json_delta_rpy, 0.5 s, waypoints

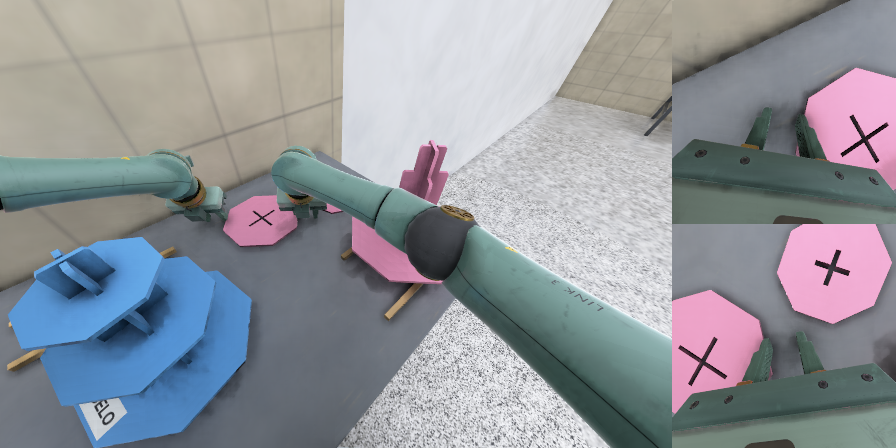R 650 78 17, 39 1 -92, 4 -100 1, 35. L 639 322 18, 40 3 -92, 6 -100 -1, 35. Base. Head 0 46. Camera 177 0 465, 70 0 -72, 0 -100 0

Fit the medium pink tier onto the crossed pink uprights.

{"right": {"position": {"x": -7.5, "y": -4.7, "z": 93.9}, "rotation": {"roll": 2.0, "pitch": -7.3, "yaw": 5.5}, "grip": 0.33}, "left": {"position": {"x": -25.4, "y": -22.9, "z": 96.4}, "rotation": {"roll": 0.4, "pitch": -7.5, "yaw": 4.8}, "grip": 0.33}, "base": {"forward": 0.1, "left": 0.2, "turn_left": 0.0}}
